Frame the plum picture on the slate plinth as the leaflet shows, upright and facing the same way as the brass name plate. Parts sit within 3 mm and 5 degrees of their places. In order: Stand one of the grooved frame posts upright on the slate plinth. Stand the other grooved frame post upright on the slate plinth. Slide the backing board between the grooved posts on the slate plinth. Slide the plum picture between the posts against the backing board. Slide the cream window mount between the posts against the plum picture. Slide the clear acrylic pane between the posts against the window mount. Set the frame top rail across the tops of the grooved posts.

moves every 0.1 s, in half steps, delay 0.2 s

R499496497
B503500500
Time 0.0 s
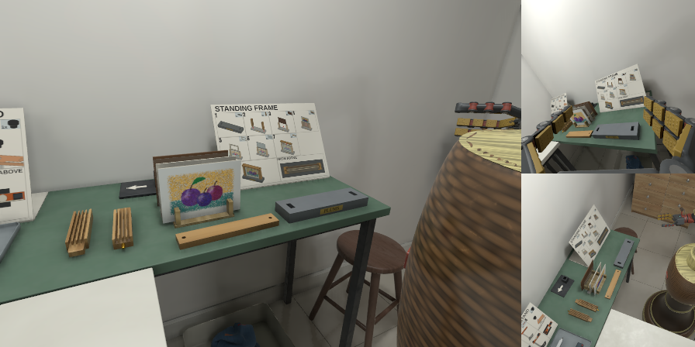C520 R616522414421507561558541570132e657414361

B512500500
R498498499 B524500500
B534500500
B539500500
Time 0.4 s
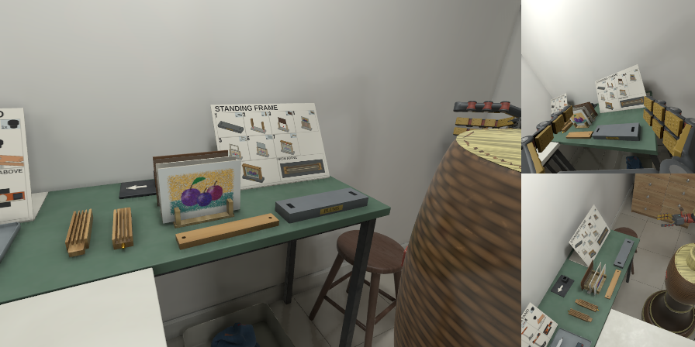C520 R614522416421506561558541570132e654414364

B540500500
B537500500
B530500500
B518500500
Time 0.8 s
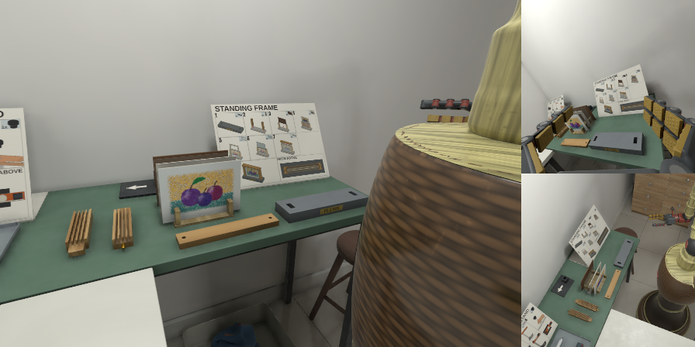C520 R602522428421507561558541570132e646414373

hold
hold
hold
hold
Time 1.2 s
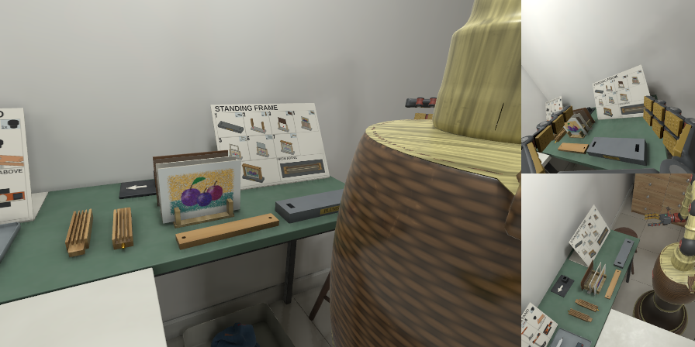C520 R599522432421507561558541570132e640414378

hold
hold
hold
hold
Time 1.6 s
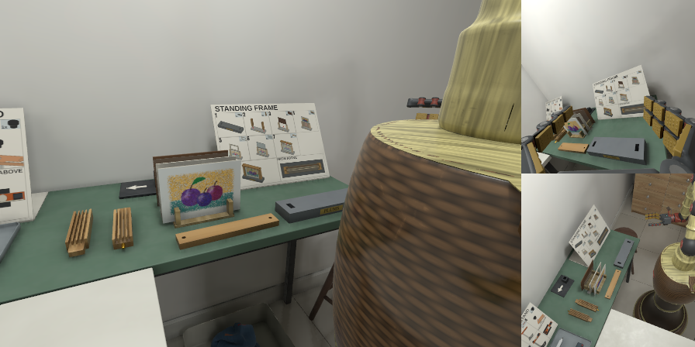C520 R599522432421507561558541570132e640414379

hold
R499502497e501508503
R499514497e501520503
R499530497e501534503
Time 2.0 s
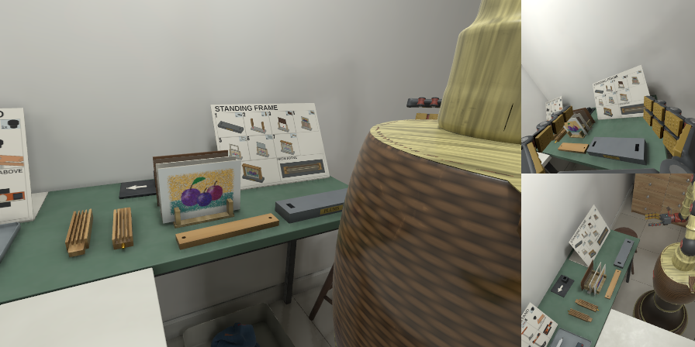C520 R599522432421507561558541570132e640414378

R499542497e503546503
R499548497e505554504
R501548498e503552503
R501546498e501552503
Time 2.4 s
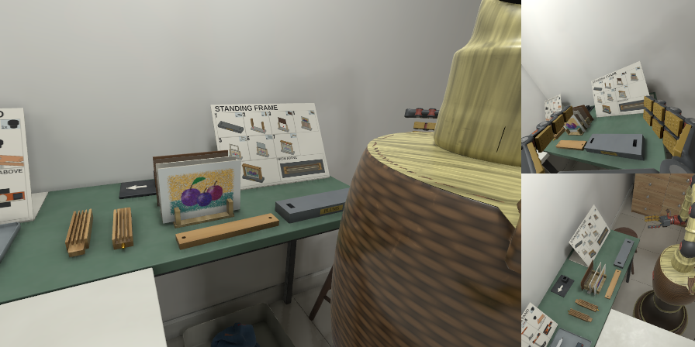C520 R599529432421507561558541570132e640420379

R499542497e500548500
R499544497e501548503
R499540497e501546503
R498536499e499542502
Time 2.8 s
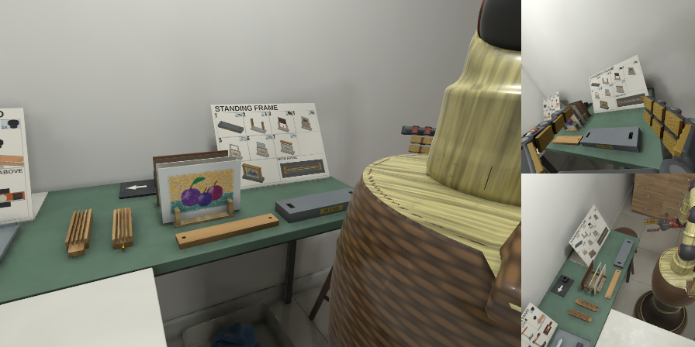C520 R599539432421507561558541570132e641430379

R498536499e500540500
R499538497e500542500
R501540498e502544501
R501538498e502544501
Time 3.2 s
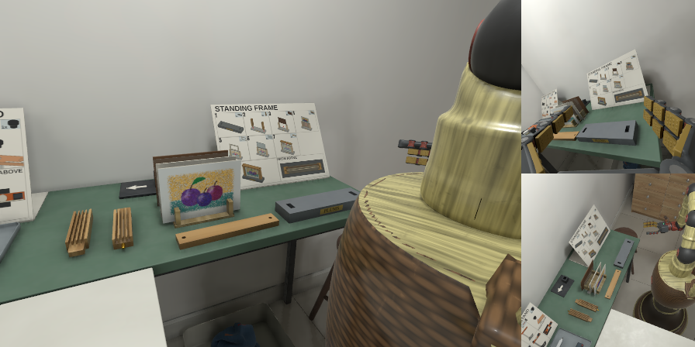C520 R598548432421507561558541570132e640439379

R499536497e501542503
R499534497e502538501
R499528497e500534500
R499518497e495524496
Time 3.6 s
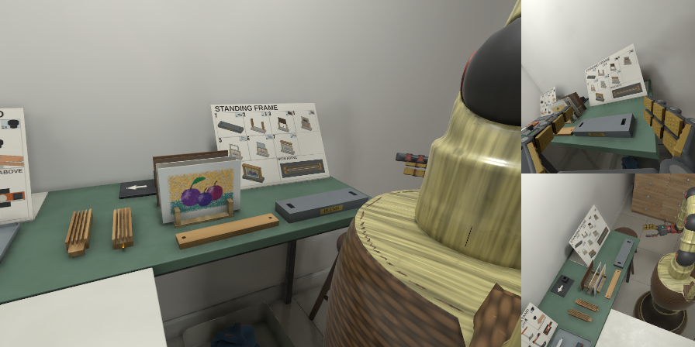C520 R599557432421507561558541570132e641449379

hold
hold
hold
hold
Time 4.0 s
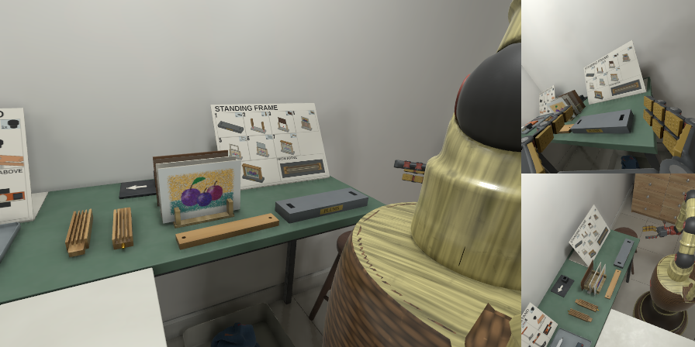C520 R598559432421507561558541570132e640451378

hold
R498480499500500500460
R492460497501500498460
R477436494503498492460
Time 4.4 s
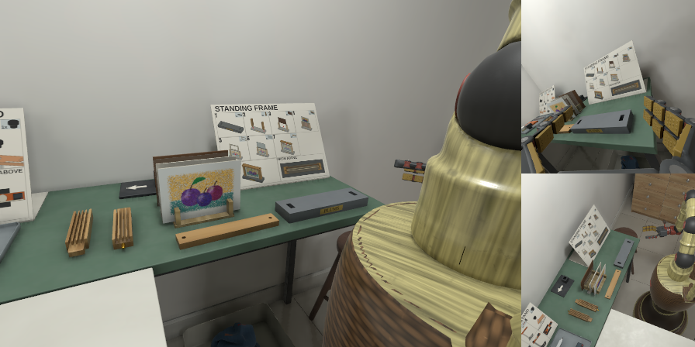C520 R598559432421507561558541570132e639451378

R457422490505496487500
R437420487510494478500
R422428486512492470460
R417444484514490467460
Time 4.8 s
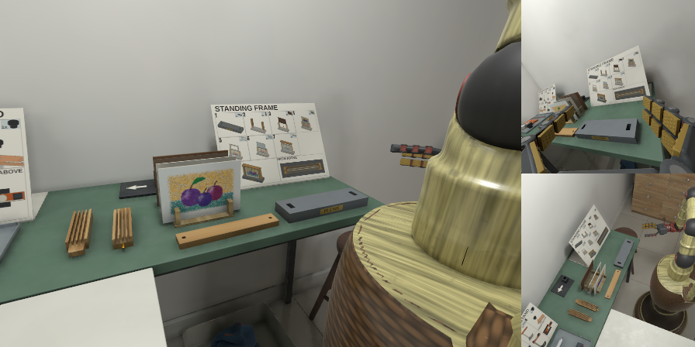C520 R591545430421513560561533572123e628434373

R419456485514488465460
R421466484514486465460
R423470484512484464465
R421476484512484464500
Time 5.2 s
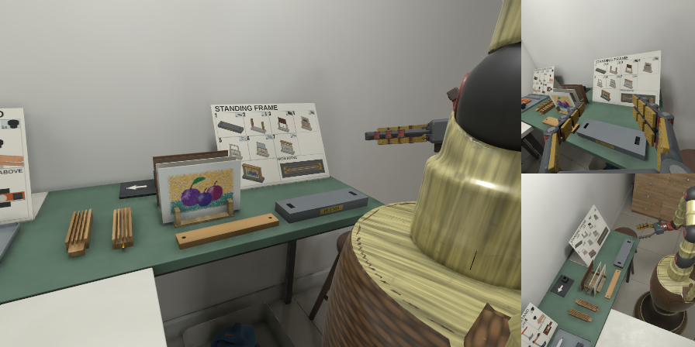C520 R574536428422527556561510579087e608418365

R419478483514484465500
R417480482514482467500
R417482482512480466500
R417484482511478468500
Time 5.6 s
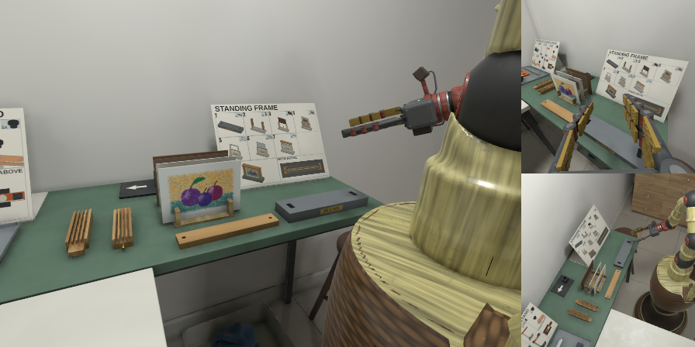C520 R560532425424540552553491584061e593410357

R417486482511478468500
R417488482511478468500
R417488482513478468500
R417490482510476470500
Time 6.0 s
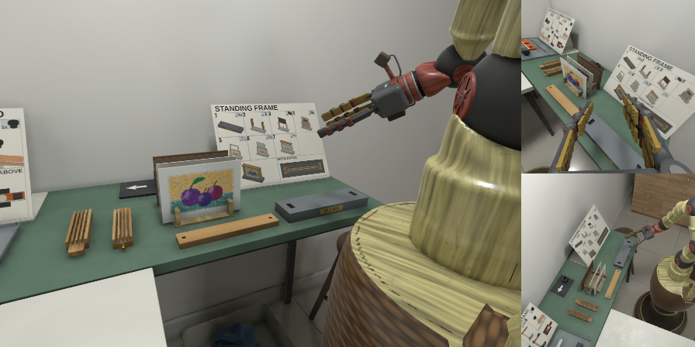C520 R543530422428554544535474590061e579403344

R417492482510474472500
R417494484510472472500
R417496484509472474500
R417496484507472473500
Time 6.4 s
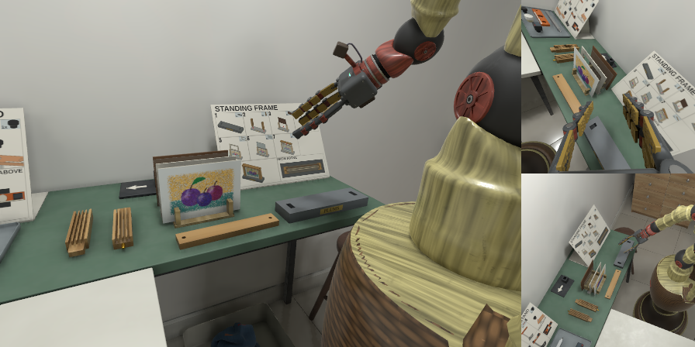C520 R524529418435567536510460591061e572400330

R417498484507470473500
R417498484507468475500
R417500484504468476500
R417502484504468476500
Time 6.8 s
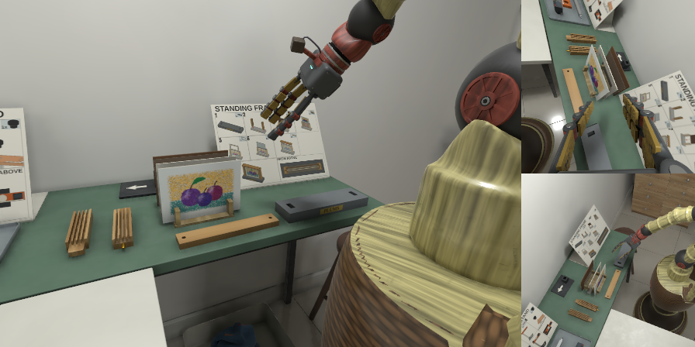C520 R507530415443578527482456588061e570398331

R417504482503468478500
R417504482503466478500
R419502483503466480500
R419504483501464479500
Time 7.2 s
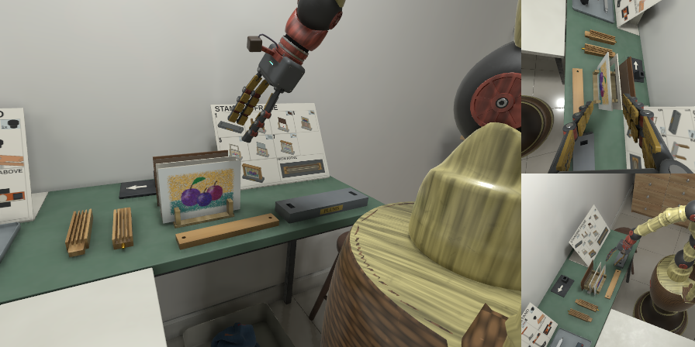C520 R490531412453586517456460580061e563396339

R420506481500464481500
R419508483500464481500
R421508484499464483500
R421510484497464484500
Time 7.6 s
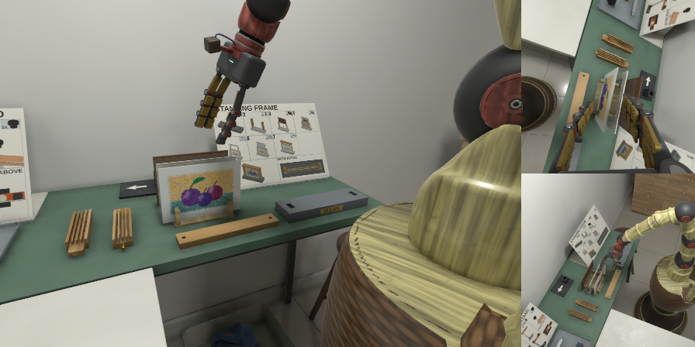C520 R475532409462592509435466568061e554397345

R421510484497464484500
R421512484496462486500
R421514484494462485500
R423516484494462487500
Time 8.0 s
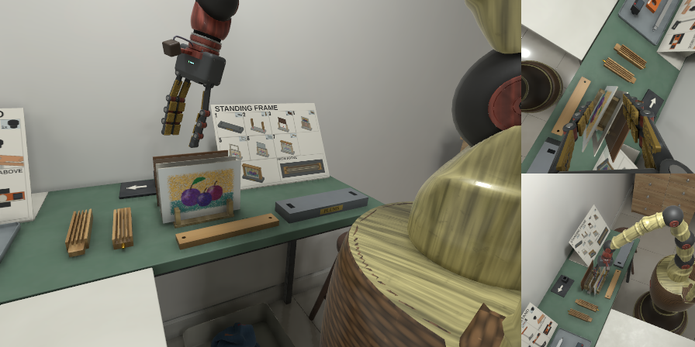C520 R458535406473596499416477549061e541401353

R423516484493464489500
R423518484491464489500
R423520484491462490500
R425524485491462490500
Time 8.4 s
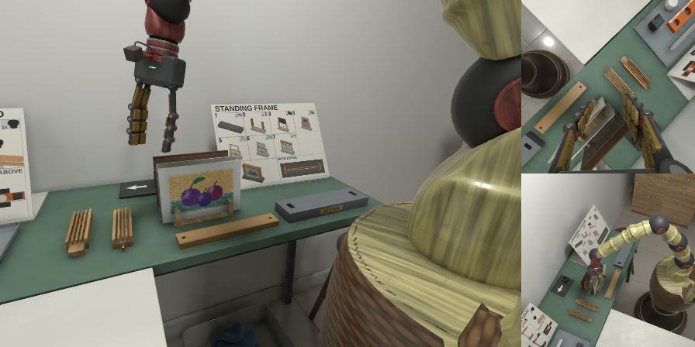C520 R442539403485598488404488526061e525409360

R427526484488462492500
R427530484488462492500
R427532486487464494500
R429536486486464493500
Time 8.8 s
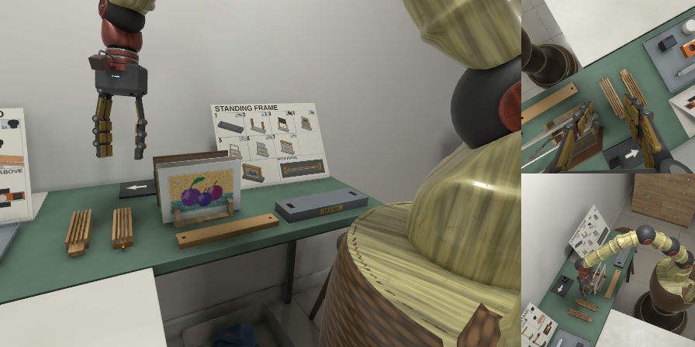C520 R426545400498598478400497499061e508422366

R431542487485464495500
R431554487484466497500
R433564486484468497500
R443576487486474497500
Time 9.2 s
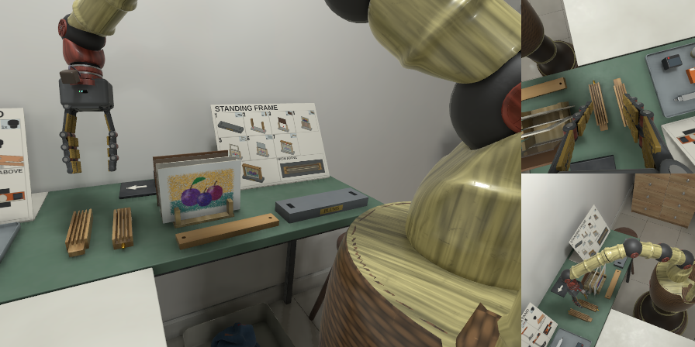C520 R410553397510595470404502474061e491442371

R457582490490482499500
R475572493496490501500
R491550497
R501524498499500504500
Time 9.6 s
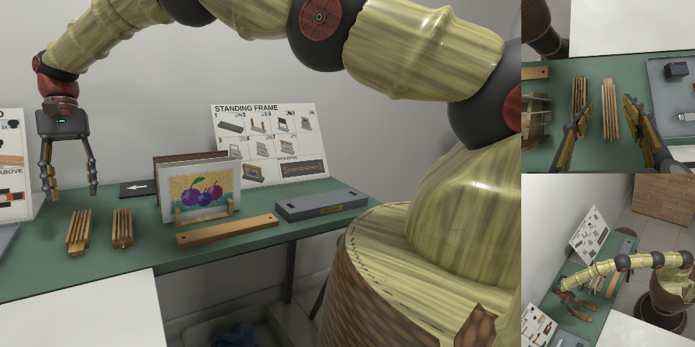C520 R398571395519591464410501457061e476474374

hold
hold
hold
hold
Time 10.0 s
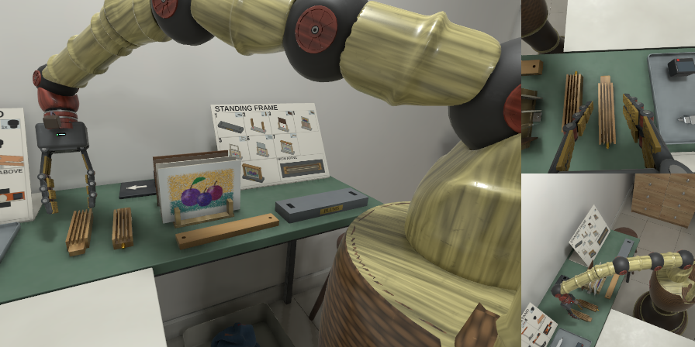C520 R398574395518591463410500457061e475476375

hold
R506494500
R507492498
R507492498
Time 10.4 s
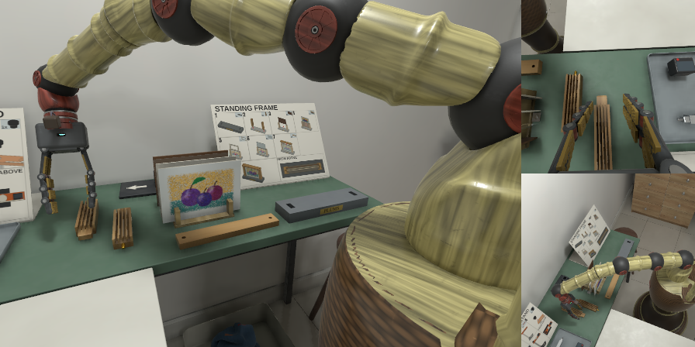C520 R398574395518591463410500457061e475476375

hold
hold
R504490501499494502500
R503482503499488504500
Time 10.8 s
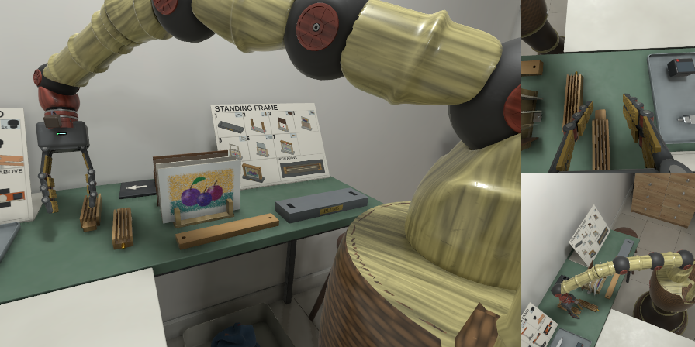C520 R398574395517591463410500457061e475475375

R502478505499480510500
R502480505497472514500
R504484508497466516500
R503488510495462515500
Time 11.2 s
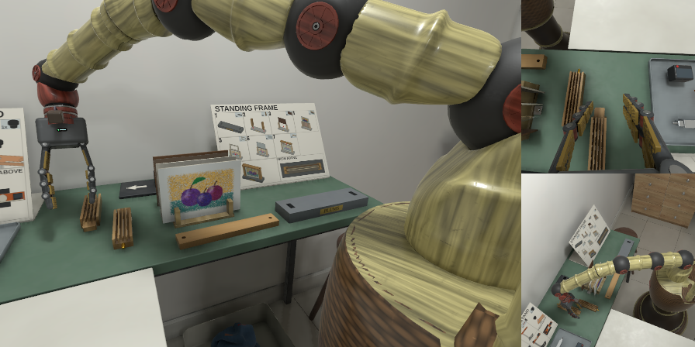C520 R398571396517592464415496448061e476474375

R501490511497462516500
R501490511497462516500
R501490509497462514500
R503490510497462514500
